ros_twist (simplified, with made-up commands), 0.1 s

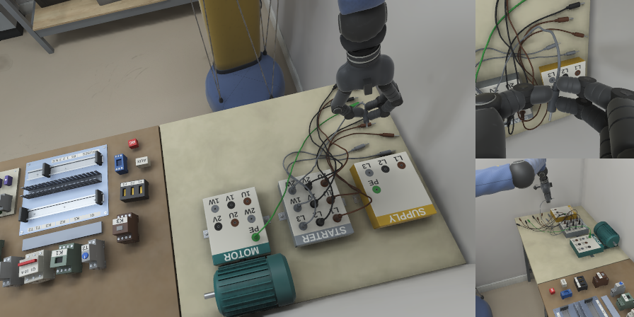R 928 72 229, 24 23 -94, 29 91 30, 4, tips 0 -14 158, 15 12 160, -15 12 160. Camera 1202 -291 846, -40 4 -92, 31 95 -9

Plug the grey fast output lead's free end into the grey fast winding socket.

twist: {linear: {x: 0.136, y: -0.112, z: 0.016}, angular: {x: 0.83, y: 0.08, z: -1.63}}
gripper: {position: 0.000}
thumb: {thumb_x: 0.000, thumb_y: 0.000, thumb_z: 0.000}
index: {index_x: 0.000, index_y: 0.000, index_z: 0.000}
middle: {middle_x: 0.000, middle_y: 0.000, middle_z: 0.000}
